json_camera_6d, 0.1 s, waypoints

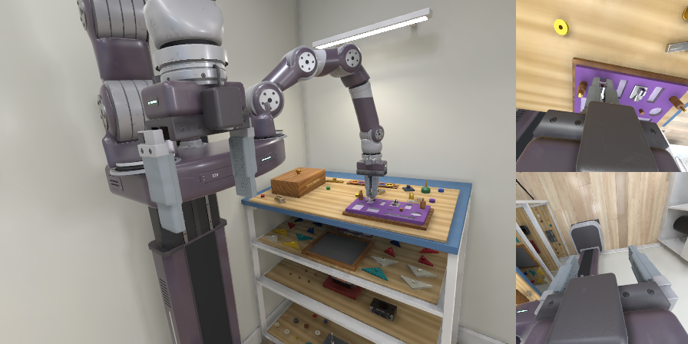R -50 31 278, 11 97 23, -64 25 -72, 94. L 431 79 950, 10 97 23, 76 7 -65, 11. Base. Camera 405, -11 -97 -23
{"right": {"position": [-0.050, 0.031, 0.278], "rotation": [0.758, 0.074, -0.649, -0.644, 0.246, -0.724], "gripper": 0.094}, "left": {"position": [0.431, 0.079, 0.950], "rotation": [0.644, -0.239, 0.727, 0.758, 0.072, -0.648], "gripper": 0.011}, "base": [0.000, 0.000, 0.000]}

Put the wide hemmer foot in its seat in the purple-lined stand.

{"right": {"position": [-0.050, 0.031, 0.279], "rotation": [0.757, 0.074, -0.649, -0.644, 0.247, -0.724], "gripper": 0.094}, "left": {"position": [0.432, 0.081, 0.949], "rotation": [0.642, -0.241, 0.728, 0.760, 0.075, -0.645], "gripper": 0.007}, "base": [0.000, 0.000, 0.000]}
